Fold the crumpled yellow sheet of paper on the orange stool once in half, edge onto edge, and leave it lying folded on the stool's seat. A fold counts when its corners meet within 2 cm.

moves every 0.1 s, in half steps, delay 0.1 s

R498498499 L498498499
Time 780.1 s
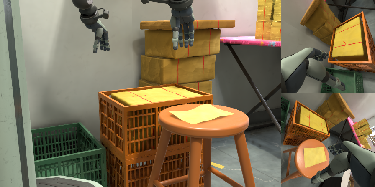C512 R521511470499600499533501594081t513490603i518589604m503590605r489590602e544405443 L457519544500600500467499406081t513510603i518411604m503411605r489410602e409419532

R498502499 L498502499
R498510499e499512502 L498510499e500512500
R497522498e499524502 L498522499e500526500
R498534499e498534503 L498534499e500536500
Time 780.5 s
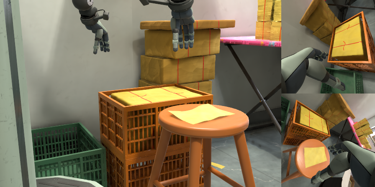C512 R521513470499600499533501594081t513490603i518589604m503590605r489590602e544406443 L457521544499600500467499406081t513510603i518411604m503411605r489410602e410420532

R498542499e500544503 L498544499e500544500
R498548499e504552498 L498550499e503550500
R498544499e504548495 L498544499e503544500
R498538499e501538498 L498536499e501538498
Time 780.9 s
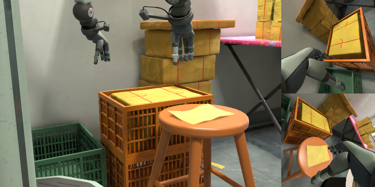C512 R521523470499600499533501594081t513490603i518589604m503590605r489590602e545416443 L458531543499600499467499406081t513510603i518411604m503411605r489410602e410429532

R497536498e499538502 L497536500e500538500
R496534499e498536506 L497536500e500538500
R497538500e499540504 L497540500e500542500
R498538499e499538502 L498538499e500540500
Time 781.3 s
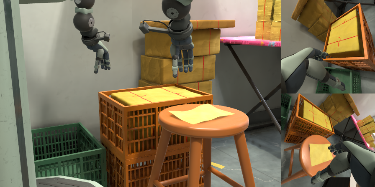C512 R521531470499600499533501594081t513490603i518589604m503590605r489590602e545424442 L457539544499600500467499406081t513510603i518411604m503411605r489410602e410437532

R500540497e499540502 L498540499e500542500
R498540499e499542502 L498540499e500544500
R498538499e499540504 L498538499e500542500
R498538499e500540503 L498538499e500540500
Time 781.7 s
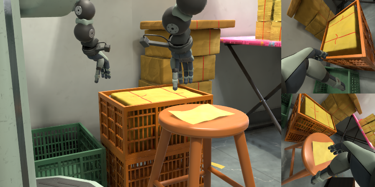C512 R521540470499600499533501594081t513490603i518589604m503590605r489590602e545433442 L457548544499600499467499406081t513510603i518411604m503411605r489410602e410446532

R498534499e499536502 L498534499e500536500
R498534499e499536502 L498536499e500538500
R498534499e498536503 L498534499e500536500
R498534499e498536503 L498534499e500538500
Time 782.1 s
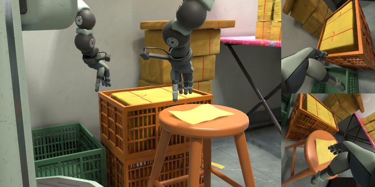C512 R521548470499600499533501594081t513490603i518589604m503590605r489590602e545441442 L457556543499600499467499406081t513510603i518411604m503411605r489410602e410454532

R498538499e499540502 L498538499e500540500
R497536500e499538502 L500538500e500540500
R498530499e498532506 L499530502e500534500
R498520499e495520511 L498520499e498524499
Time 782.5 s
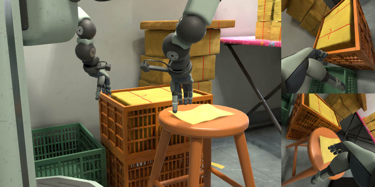C512 R521556470499600499533501594081t513490603i518589604m503590605r489590602e545449442 L458564544499600499467499406081t513510603i518411604m503411605r489410602e410462532

hold
hold
hold
hold
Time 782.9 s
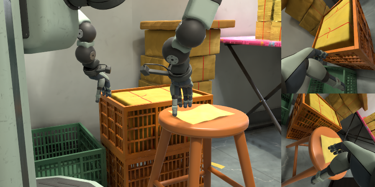C512 R521557470499600499533501594081t513490603i518589604m503590605r489590602e544451443 L457565544499600499467499406081t513510603i518411604m503411605r489410602e410465532

hold
Rt500505501i500498500m500493500r500495500
Rt500515501i500495501m500482501r500487502
Rt500515501i501482504m500483501r499482502
Ri502483503m499489503r497483501
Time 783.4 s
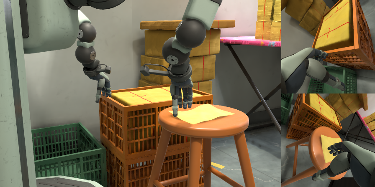C512 R521557470499600499533501594071t513499605i518585605m503578606r489582603e544451443 L457565543499600499467499406081t513510603i518411604m503411605r489410602e410465532

Ri501483502m499490502r498484500
Ri500482500m499490502r499486500
Ri499484499m500487500r501488500
Ri499486499m501487499r502488499
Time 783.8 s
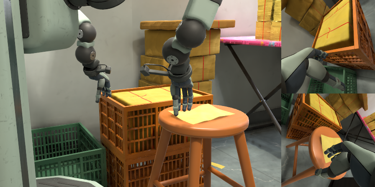C512 R521557470499600499533501594046t513505605i519562608m502565609r487562604e544451443 L457565543499600499467499406081t513510603i518411604m503411605r489410602e410465532

Ri499486498m501487498r502488499
Rm501487497r501490498
hold
Ri500498499
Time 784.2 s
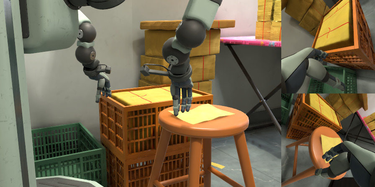C512 R521557470499600499533501594030t513506605i518546606m503549606r489548603e544451443 L457565543499600499467499406081t513510603i518411604m503411605r489410602e410465532

hold
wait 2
R497498498
hold
hold
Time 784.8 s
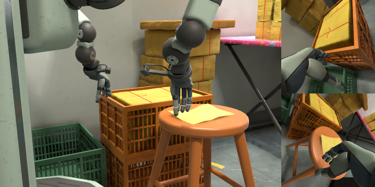C512 R521557470499600499533501594028t513506605i518545605m504546605r489547602e544451443 L457565543499600499467499406081t513510603i518411604m503411605r489410602e410465532

hold
Lt518510495i501490496m500487497r499490496
Lt518514493
Lt517512493i501491495m500489497
Lt515506494i501494497m500494498
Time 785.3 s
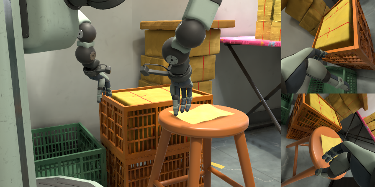C512 R521557470499600499533501594028t513506605i518545605m504546605r489547602e544451443 L457565543499600499467499406081t525518600i518405602m503401603r489403599e410465532

Lt516502494
Lt516500495r500499500
Lt515499495
Lt513499494
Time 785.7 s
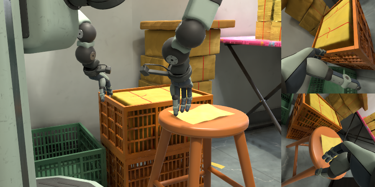C512 R521557470499600499533501594028t513506605i518545605m504546605r489547602e544451443 L457565543499600499467499406081t544524593i519400599m503395602r489400598e410465532

Lt515499492
Lt515500491
Lt512498492
Lt513498490
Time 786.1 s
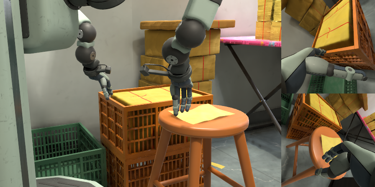C512 R521557470499600499533501594028t513506605i518545605m504546605r489547602e544452443 L457565543499600499467499406081t563520586i519399599m503395602r489399598e410465532

Lt512500488
Lt510499490
Lt510497489
L498498499t509496490
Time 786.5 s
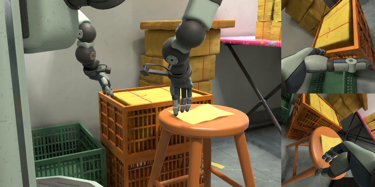C512 R521557470499600499533501594028t513506605i518545605m504546605r489547602e544452443 L457565543499600499467499406081t578517574i519399599m503395602r489399598e410465532

Lt508496491
Lt507496492
Lt506496492
L497498500t506496491
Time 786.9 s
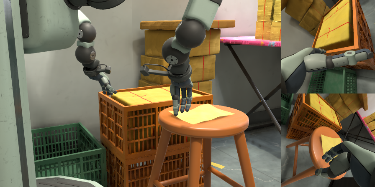C512 R521557470499600499533501594028t513506605i518545605m504546605r489547602e544452443 L457565543499600499467499406081t588513563i519399599m503395602r489399598e410465532

R502498507500508500500e494502525 L507484498501504498500t506495490
R509498519500522500500e484504573 L520460493505514496500t505496491
R509498529500532500500e473506601 L532450491509522494500t505496491
R506498532500536500500e464496600 L533458489511524495500t504496491
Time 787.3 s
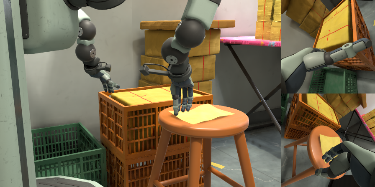C512 R522557472499600499540501592028t513506605i518545605m504546605r489547602e543452450 L459562543501600501463501407081t595507551i519399599m503395602r489399598e409462532

R508498530500536500500e449484599 L533470489508524496500t504495489
R510498527500532500500e427476613 L526480492505522496500t504495486
R510500527500530500500 L522484494505520496500t503495489
R510500527500528500500 L519488494505520496500t503495490
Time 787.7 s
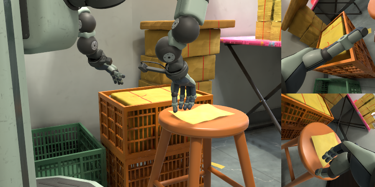C512 R524557478499600499561501579028t513506605i518545605m504546605r489547602e533449471 L466555541504600507447508415081t601501539i519399599m503395602r489399598e410457531

R511498528502526501500e374484601 L519490494504518498500
R518498530503526500500e388490572 L518492496502518497500
R531498542501528498500e387496559 L521492495504522495500
R541500555501528498500e405502545 L522492497505524496500
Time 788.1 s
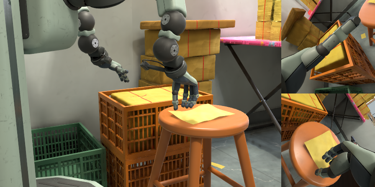C512 R527558484499600500575501567028t513506605i518545605m504546605r489547602e508446493 L471553540507599509436511424081t603494530i519399599m503395602r489399598e409455531

R546506556501520498500e449510525 L525494496505526496500
R542518544 L528496496504526495500
R541528535 L527496497504526495500
R534532528501502498500 L522498497502526497500
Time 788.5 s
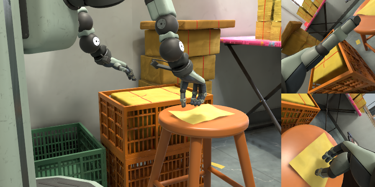C512 R536559496500600500583499556028t513506605i518545605m504546605r489547602e497447498 L476552540512599510424515437081t603494530i519399599m503395602r489399598e408454531

R521522515 L514498498502516497500
hold
R501498498
hold
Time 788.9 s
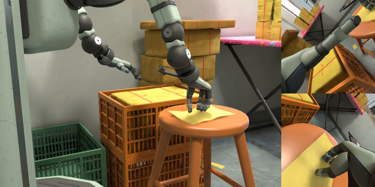C512 R541564499501600501583499555028t513506605i518545605m504546605r489547602e500452499 L480552540515598510417518447081t603495529i519399599m503395602r489399598e408454531

L498500499
hold
L498500499
hold
L498500499
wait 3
R498500499
R498504499
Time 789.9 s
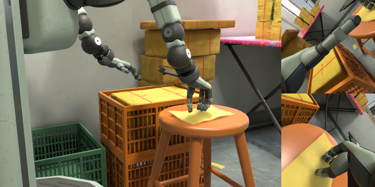C512 R541564499501600501583499555028t513506605i518545605m504546605r489547602e500452499 L480552539515598510417518447081t603495529i519399599m503395602r489399598e408454531

R498508499
R500508500
R500508500
R498508499
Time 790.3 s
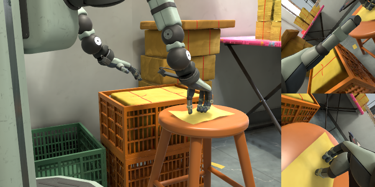C512 R541566499501600501583499555028t513506605i518545605m504546605r489547602e500454499 L480552539515598510417518447081t603495529i519399599m503395602r489399598e408454531

R498508499498498499500
R498508499
R498508499
R498498499
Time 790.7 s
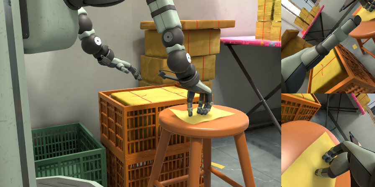C512 R542568499501600500583499556028t513505605i518545605m504546605r489547602e500455500 L480552539515598510417518447081t603495529i519399599m503395602r489399598e408454531

hold
hold
hold
hold
hold
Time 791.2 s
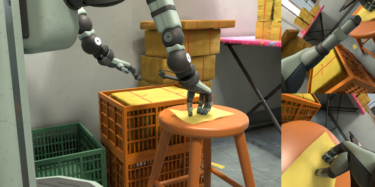C512 R541568499501600500583499556028t513505605i518545605m504546605r489547602e500455500 L480552539515598510417518447081t603496529i519399599m503395602r489399598e408454531

R498500499
R498502499
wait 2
R498504499502500501500 L509502477
R497504498502498501500 L520504455
R488506489502488501500 L525506442500502500500
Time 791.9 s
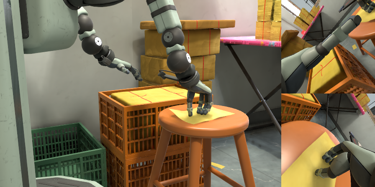C512 R541568499501600501583499556028t512505605i518545605m504546605r489547602e501456500 L481553536515598510417518447081t603496529i519399599m503395602r489399598e409455531

R478506479500478500500 L523506442500504500500
R473506473500472500500 L517506443501508498500
R472506470500472500500 L511506448501512498500
R472506470500472500500 L504504458502516497500
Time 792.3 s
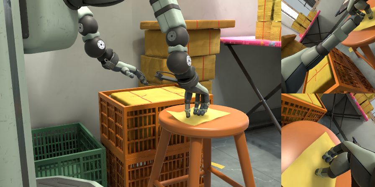C512 R538568496501600502573498569027t513506605i518546605m504546605r489547602e503457499 L485554525516598510415518450081t603496529i519399599m503395602r489399598e415457527

R472506470500470500500 L498504469502520497500
R474506471500470500500 L497504478502520494500
R474504471501470498500 L496504482502520494500
R474504471501472498500 L495502486502520494500
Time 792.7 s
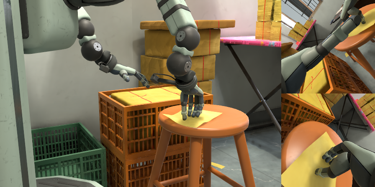C512 R532568491500600501557499582027t513506605i518546605m504546605r489547602e508462498 L486555518520598509410522463081t603496529i519399599m503395602r489399598e416457527

R474504471500470500500e558530465 L495502486502520494500
R475504474500470500500e568520455 L495504486502520494500
R478504476501472498500e565516451 L497504488502520494500
R485504484501482498500e543510465 L498504489502522494500
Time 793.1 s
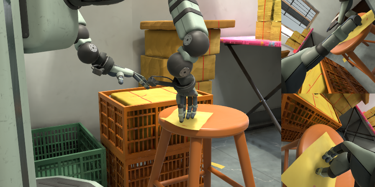C512 R527568486500600501539499592025t513508605i518546605m504546605r489547602e519467491 L485556515525597507406526477081t603496529i519399599m503395602r489399598e415457527

R493502492 L500504490500522493500
R497490498504498498500e521490478 L503504490500520493500
R498476496510500497500e540482455 L505506489499520494500e497522508
R495464486518500496500e573490414 L514508488501520496500e491530513
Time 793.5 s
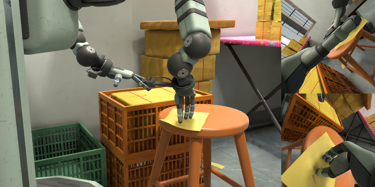C512 R526567485501600502533497594027t512507605i518546605m504546605r489547602e525466486 L486557513530595503405531491081t603496529i519399599m503395602r489399598e415459528

R492460477523500492500e589510375 L521510488502520494500e491540513
R495474476520500493500e575520374 L520510490501514496500e495534506
R497486488511500495500 L511504495500506497500e498518503
R497496498504500498500 Le499504502
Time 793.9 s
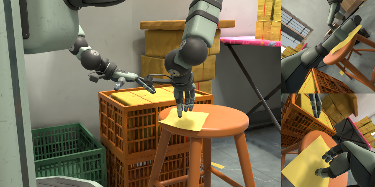C512 R525561481505599516533483593028t512506605i518546605m504546605r489547602e541466464 L490559511533594500406533503081t603496529i519399599m503395602r489399598e413466530

hold
hold
R495490484510500497500e526514425 L509504494500506497500
R490482470520500493500e542532348 L522512491500510497500
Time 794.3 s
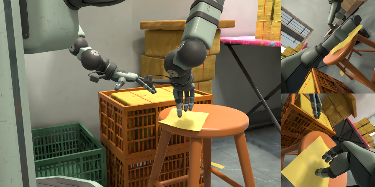C512 R525560481506598517533482593028t512506605i518546605m504546605r489547602e543467461 L490559511534594499406534503081t603496529i519399599m503395602r489399598e413466531

R488484462527500490500e528550310 L529518487500512497500e510538497
R487490461531500488500e499558298 L532520486500510497500e504546498
R488496462528500488500e466550296 L527518490500508497500e505540496
R492500464524500488500 L524516491500506497500
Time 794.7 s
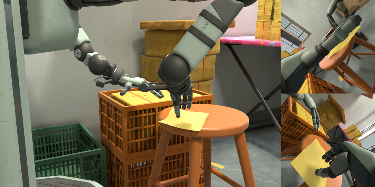C512 R522557475512592536531462587028t512506605i518546605m504546605r489547602e548477424 L497563508536593496407536510081t603496529i519399599m503395602r489399598e415473530

R490504466523500489500 L524514491500504497500e509532492
R488510462526500492500e420540382 L527516490e505540494
R484516458529498491500e418546405 L530520490501502498500e508540489
R486514468522500494500 L523514492
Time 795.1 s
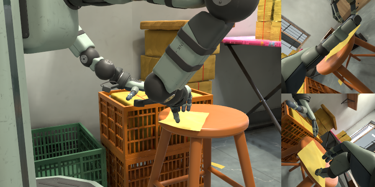C512 R521559468519583553528444578028t512506605i518546605m504546605r489547602e533485390 L503567507537593495408537513081t603496529i519399599m503395602r489399598e416480528

hold
L500500500498500499500
L498500499
L497498500500500500500
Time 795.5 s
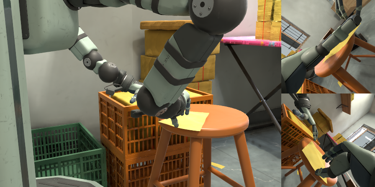C512 R520560465520579558526438574028t512506605i518546605m504546605r489547602e525490382 L505569506537593494408538513081t603496529i519399599m503395602r489399598e417484527

hold
R497506500 L504504501
R498518503 L513510502e502522494
R501524506 L515516503e500530493
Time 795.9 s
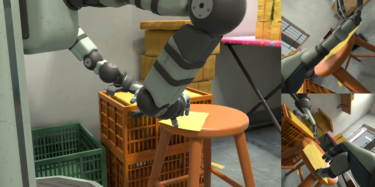C512 R519561465520579558527438574028t512506605i518546605m504546605r489547602e525490382 L505569506537593495408537513081t603496529i519399599m503395602r489399598e418484527

R502522507 L512518504e502530491
R500520507 L509520502e503526490
R501518508 L504518501e502522491
R502514507 L500516500
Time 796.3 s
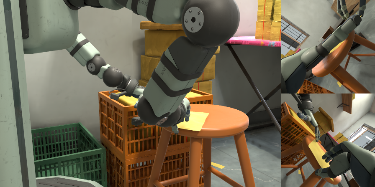C512 R520566467520579558526438574028t512506605i518546605m504546605r489547602e522495381 L508573507537593495408537513081t603496529i519399599m503395602r489399598e418490525

R502510507 L498512499
R501510506 L498510499
R501510508 L497510500
L497508500
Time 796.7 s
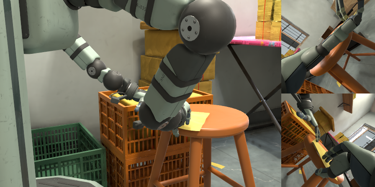C512 R520569469520579558526438574028t512506605i518546605m504546605r489547602e521498381 L508576507538593495408538513081t603496529i519399599m503394601r489399598e418493524

hold
hold
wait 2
Rt500517500
Rt500525500
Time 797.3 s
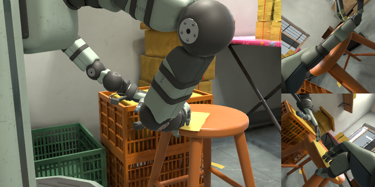C512 R521569469520579558526438574028t512506605i518546605m504546605r489547602e521499381 L508576507538592494409539513081t603496529i519398598m503393600r489399598e418494524

Rt500525499
Rt502522497
hold
hold
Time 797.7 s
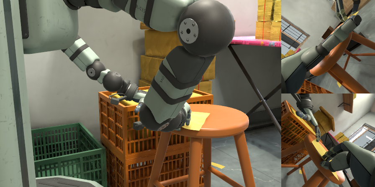C512 R521569469520579558526438574002t513532604i518546605m504546605r489547602e521499381 L508576507538592494409539513081t603496529i519398598m503393600r489399598e418494524

hold
hold
hold
R502476504485502504500
R504458508473502510500
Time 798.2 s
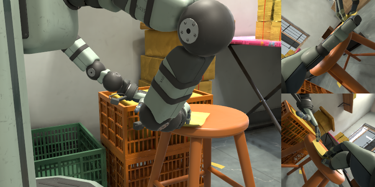C512 R521569469520579558526438574000t513536604i518547606m504546605r489547602e521499381 L508576507538592494409539513081t603496529i519398598m503393600r489399598e418494524

R502460511473500510500
R501472508481500506500
R501478508486500505500
R500480510488500506500e532466544
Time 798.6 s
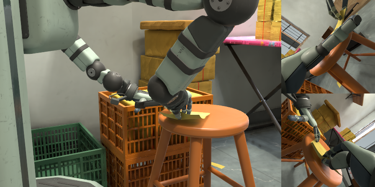C512 R521562471516589543530454584000t514537603i518547606m504547605r489547602e534486391 L508576507538592494409539513081t603496529i519398598m503393600r489399598e418494524

R500482510486500505500e513464509
R502480511484500505500e494462481
R505474516482500507500
R506472522482500507500
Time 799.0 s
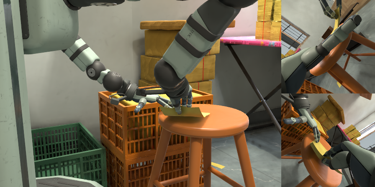C512 R521559472512593534532464588000t514537603i518547606m504546605r489547602e537478394 L508576507538592494409539513081t603496529i519398598m503393600r489399598e418494524

R507472525480500507500e481472471
R509474529477498508500e489478485
R510476530474498508500
R510478534473500510500
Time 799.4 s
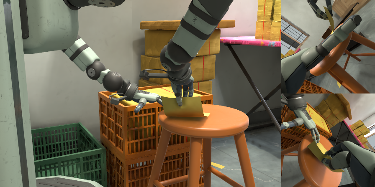C512 R523553477506598519533480592000t514537603i518547606m504546605r489547602e534472389 L508576507538592494409539513081t603496529i519398598m503393600r489399598e418494524

R512482538473500510500
R513482539471500509500
R515486543467500511500
R519490549463500513500
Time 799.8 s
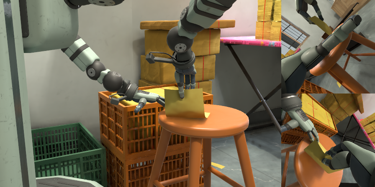C512 R525550484500600500533501594000t514537603i518547606m504546605r489547602e541472400 L508576507538592494409539513081t603496529i519398598m503393600r489399598e418494524

R519500551462502514500
R518508550463502513500e520520619
R518514550463500513500
R515518548462500512500
